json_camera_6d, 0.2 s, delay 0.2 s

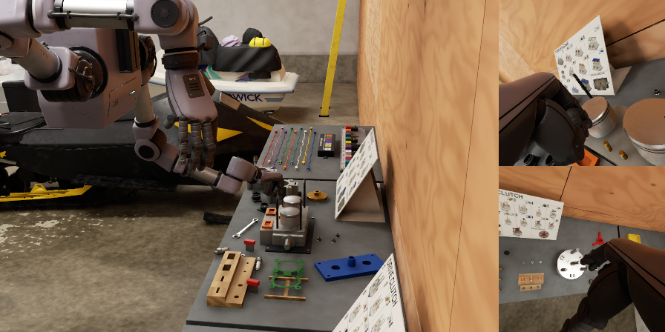R -114 -43 1032, -33 75 57, 63 63 -46, 96, tips 15 -12 123, 26 105 124, 5 106 125, -16 106 122, -40 102 103. L 110 113 2093, 32 82 48, -69 55 -47, 0, tips 22 -44 81, 20 -47 125, 5 -43 75, -11 -40 66, -27 -37 60. Base. Camera 1753, -2 -94 -33
{"right": {"position": [-0.114, -0.043, 1.032], "rotation": [0.704, -0.206, 0.679, 0.626, 0.631, -0.458], "gripper": 0.096, "thumb": [0.015, -0.012, 0.123], "index": [0.026, 0.105, 0.124], "middle": [0.005, 0.106, 0.125], "ring": [-0.016, 0.106, 0.122], "little": [-0.040, 0.102, 0.103]}, "left": {"position": [0.110, 0.113, 2.093], "rotation": [0.644, 0.182, -0.743, -0.694, 0.547, -0.468], "gripper": 0.000, "thumb": [0.022, -0.044, 0.081], "index": [0.020, -0.047, 0.125], "middle": [0.005, -0.043, 0.075], "ring": [-0.011, -0.040, 0.066], "little": [-0.027, -0.037, 0.060]}, "base": [0.000, 0.000, 0.000]}

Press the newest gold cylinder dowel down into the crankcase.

{"right": {"position": [-0.114, -0.043, 1.032], "rotation": [0.704, -0.206, 0.679, 0.626, 0.631, -0.458], "gripper": 0.096, "thumb": [0.015, -0.012, 0.123], "index": [0.026, 0.105, 0.124], "middle": [0.005, 0.106, 0.125], "ring": [-0.016, 0.106, 0.122], "little": [-0.040, 0.102, 0.103]}, "left": {"position": [0.111, 0.148, 2.106], "rotation": [0.644, 0.181, -0.743, -0.694, 0.547, -0.468], "gripper": 0.000, "thumb": [0.021, -0.044, 0.081], "index": [0.020, -0.047, 0.125], "middle": [0.005, -0.043, 0.075], "ring": [-0.011, -0.040, 0.066], "little": [-0.027, -0.037, 0.060]}, "base": [0.000, 0.000, 0.000]}
